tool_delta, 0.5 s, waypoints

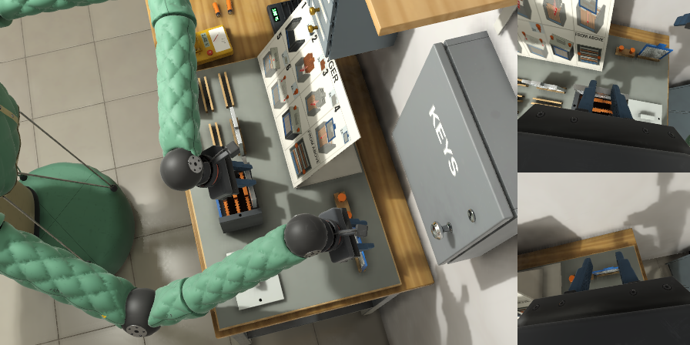R 199 1292 307, 68 72 17, 24 0 -97, 43. L -66 1258 444, 61 76 20, 23 7 -97, 27. Camera 1499, -3 94 34, 100 3 0

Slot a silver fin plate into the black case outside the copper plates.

R500499500 L470497537494500495492
